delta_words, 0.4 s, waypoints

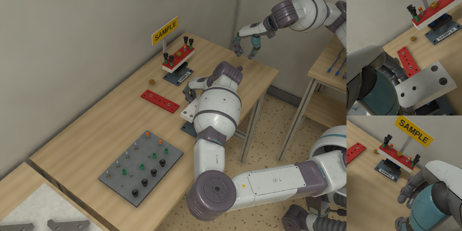R 316 884 1145, 0 100 0, -80 0 59, 28, tips 21 34 153, 34 82 155, 9 82 154. L 110 975 937, 1 100 0, 80 -1 -60, 50, tips 20 -23 153, 34 -93 154, 9 -94 155. Camera 1123, 0 75 66, 100 0 0

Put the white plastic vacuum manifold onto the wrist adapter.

R right 0 open 1t500500500i500500500m500500500 L down 3 close 15t502477495i499512498m500511497
